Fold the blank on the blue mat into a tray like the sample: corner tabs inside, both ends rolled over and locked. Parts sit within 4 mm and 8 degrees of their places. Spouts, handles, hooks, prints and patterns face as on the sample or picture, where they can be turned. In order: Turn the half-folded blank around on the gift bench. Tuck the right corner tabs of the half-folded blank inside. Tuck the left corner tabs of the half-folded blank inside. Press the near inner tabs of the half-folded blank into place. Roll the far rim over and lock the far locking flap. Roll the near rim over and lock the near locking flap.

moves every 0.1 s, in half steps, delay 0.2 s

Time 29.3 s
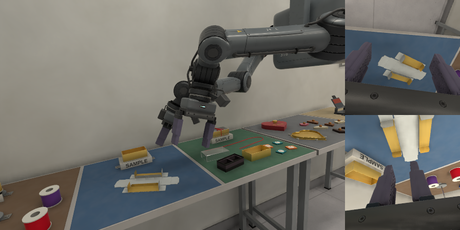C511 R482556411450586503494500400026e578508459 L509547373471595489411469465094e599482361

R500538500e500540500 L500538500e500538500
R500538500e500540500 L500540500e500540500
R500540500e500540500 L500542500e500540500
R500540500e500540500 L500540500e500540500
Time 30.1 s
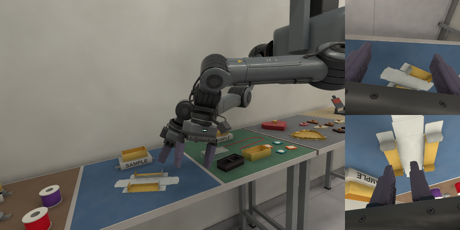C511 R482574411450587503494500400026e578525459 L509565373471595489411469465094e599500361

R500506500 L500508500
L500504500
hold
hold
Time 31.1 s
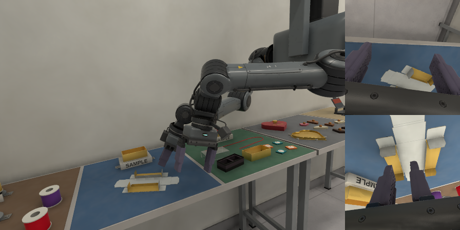C511 R482577411451587503494500400026e577529459 L509568373471595489411469465094e599504361

R477528506498500487500
R477532506499500493500
R480534503e471456503
R481530501e474460506
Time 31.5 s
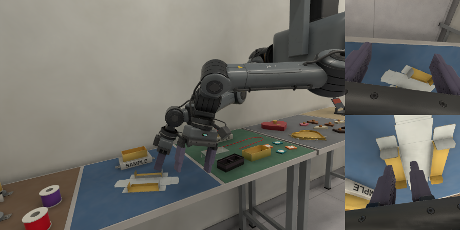C511 R477582413460592503494500400026e571520458 L509567373471595489411469465094e599504361

R484526500497500501500e476472510
R491518500e483488511
R499512502e490498510
R502506501501500498500e496500507
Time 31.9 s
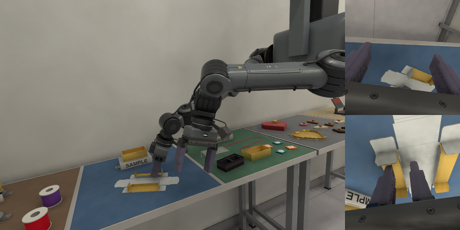C511 R473589413462593503493500400026e565511459 L509568373471595489411469465094e599504361

hold
R498500499500500500474
hold
hold
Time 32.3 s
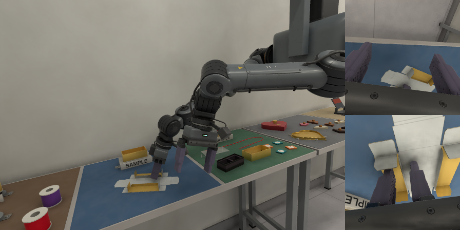C511 R473591413463593503493501400026e564510460 L509568373471595489411469465094e599504361

hold
hold
hold
hold
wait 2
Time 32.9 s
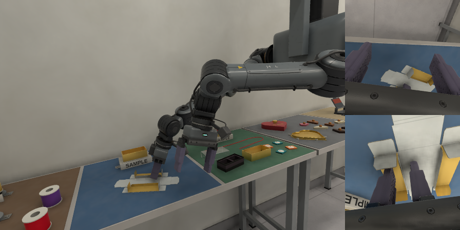C511 R473591413463593503494500400026e564510460 L509567373471595489411469465094e598504361

hold
hold
hold
R501496498500496500500e508526506 L497504501498510499460
R504494497500490500500e517552516 L494508503496520498460
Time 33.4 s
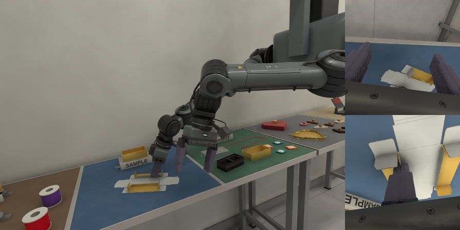C511 R473591413463593503494500400000e564510460 L509568373471595489411469465094e598504361

R508496498500482500500e516562525 L493510505495526497460
R509498496500474500500 L494512508495532497500
R513500493500464500500 L491512509495536497500
R515500490500454500500 L489514508493538496460
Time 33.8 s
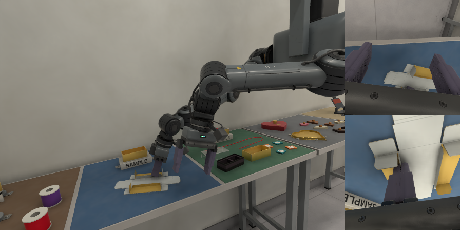C511 R473590412463593501499500400000e566519463 L508569374471595490408470475094e598503362

R518502487500446500500 L488514510493540496460
R520500488500438500500 L488514510493542496468
R521500486500432500500 L488516510491544495500
R524500485498428499500 L489518508491546495500
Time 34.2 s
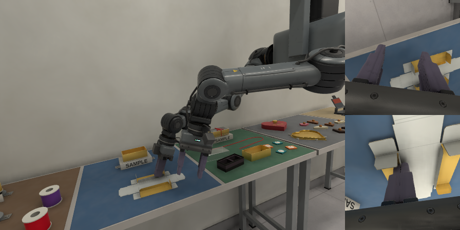C511 R477590410465593487535501406000e570530470 L505572376472596494404472508054e596502364

R525500486498426499500 L488516510493546496500
R525500486500428500500 L488516510493546496500
R522500489500438500500 L487512507492540498500e482478567
R518500492499448497500 L488508505494532499500e489482555
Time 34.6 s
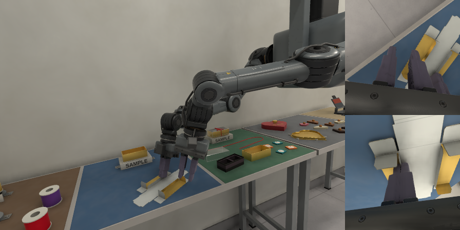C511 R482590407477593471579500439000e569532473 L503576378474596498412477542022e593499372

R520500493499452497500 L492512507495530497500e494492524
R521498491500448500500 L498518508494534494500e501510494
R523500492500442500500e466436491 L494516506491538495500e505522487
R519498494500444500500e473436488 L490514506492538498500e505524491
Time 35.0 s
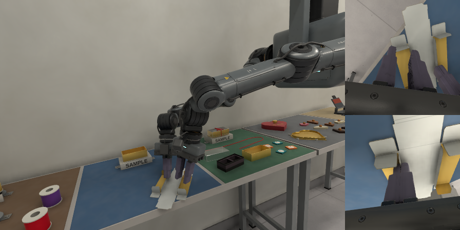C511 R487590405492593464598500478000e564525473 L500578380475597500426481565022e591495383

R519498494500450500500e485452485 L489512508495536497500e506524497
R518500496500462500500e494472486 L490510506495532497500e504524500
R514502496500472500500e500484487 L495510504495528497500e505522503
R507504499502480501500 L495510504496522500500e503520506
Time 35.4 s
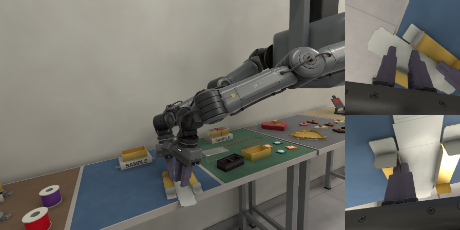C511 R491590404507593463598500520000e558512470 L499582381479598501447487584022e592500381

R504506500502488501520 L494506503496516500500e502510505
R503506499 L496504500498510499500
L497500501
R500502500500500500500
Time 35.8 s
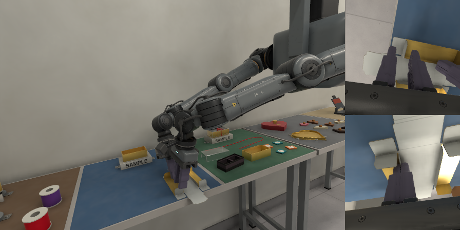C511 R494591403513593465593500536000e559510468 L498584382481598501462491592022e593504382

hold
hold
R500498500500500500540
R501488498500500500540e516530495
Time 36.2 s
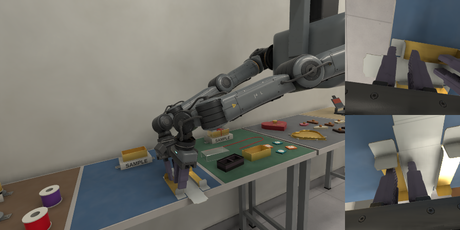C511 R494591403513593465593500536019e559511468 L498584382481598502464491593022e592504382

R504478502500498500540e529552493
R510476510502498505540e541574499
R513476523504500514531e553588503
R520480531507502522500e564592507
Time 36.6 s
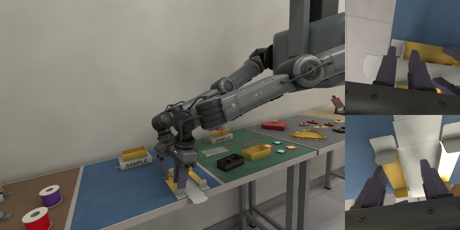C511 R494589403513593465593500536055e562517467 L497584382481598502463491593022e592503382

R527482535506502526500e569588515
R533488536505502528500e570582522
R534492534505502528500
R528494524503502520500
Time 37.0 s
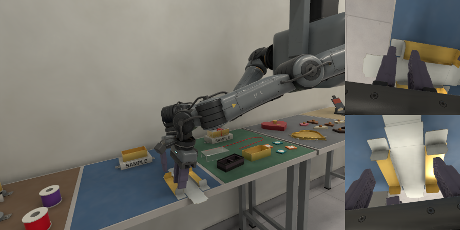C511 R498583410499595469592513536094e576537469 L498584382481598502463491593022e592503382

R513498509
R500500500501500503500
hold
hold
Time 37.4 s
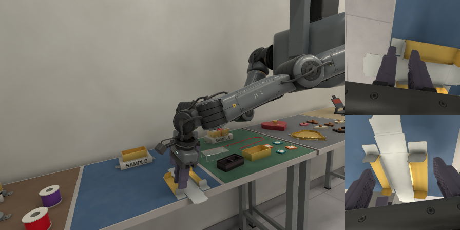C511 R504582415484594471590526535094e586547473 L498584382481598502463491593022e592504382

R497512501 L499516502
R494520499 L496530503
R493520501 L495532504499502502500
R495518502 L494526503499502502478e510532528
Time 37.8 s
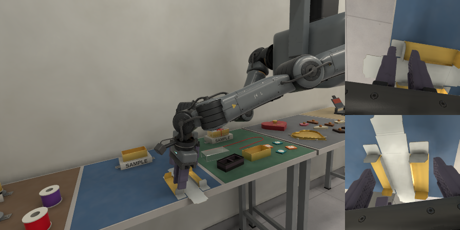C511 R503583415484594472590526535094e586548474 L497585382481598502463491593022e593504383

R496512500 L497516501e509530525
R500504500499500497500 L505508503
hold
R499500497500500500500
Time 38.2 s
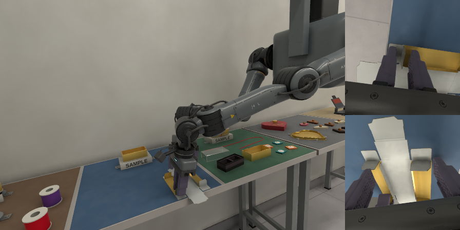C511 R502587415484595472590526535094e584547476 L497590383481598502464491593022e594511387

L498500499
hold
hold
hold
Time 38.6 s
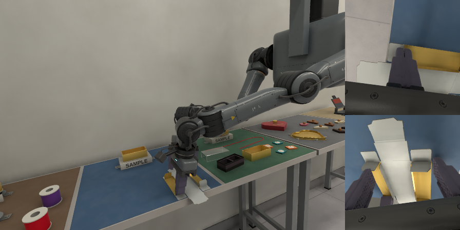C511 R502587415484595472590525535094e584547475 L497591382480598502464491593000e595513387

R498498499 L495502497497498505500
R493496496 L498500499496498512500e538582498
R488490496 L505500503497500510500
R489484494 L505502503497502505500
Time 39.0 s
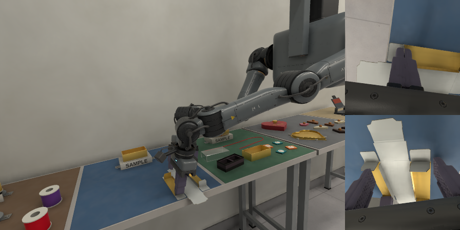C511 R502587415484595472590525535094e584547475 L497591382480598501464491593000e596514388

R481480492
R475480491
R487486495 L500502500
R504496500
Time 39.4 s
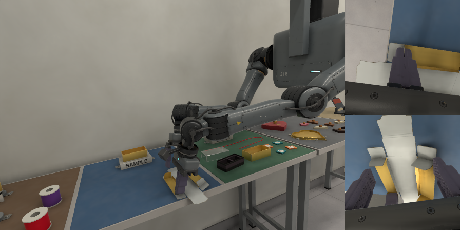C511 R499584413485595472590525535094e581544474 L497590382474597499465491593000e601525387

R523506499
R537516495
R534526487495498493500
R522532480488496484500 L502502501499500502500
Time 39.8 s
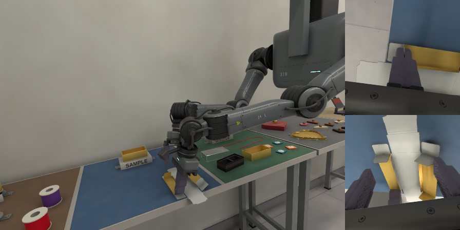C511 R499582412484595472590525535094e581544473 L497590382474597499465491593000e601525387

R509524480487496482500 L500500500496500512500e526538489
R500512487490498485500 L503500499491500520500
R496500491493498492500 L505500498489500528500e556572476
R490490493 L506500501487500536500
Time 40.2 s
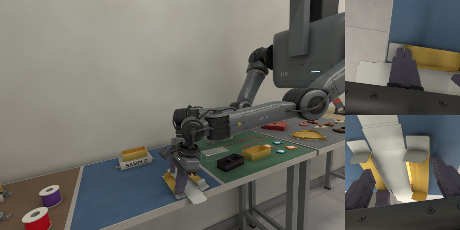C511 R504588409494593465592519535094e583544470 L497590382470595498465491593000e603529386

R483484493 L506498501485500537500
R480482494501500498500 L507498504485500537500
R479488493504500493500 L504498505487500534500
R475494491505500491500 L503498504490500527500
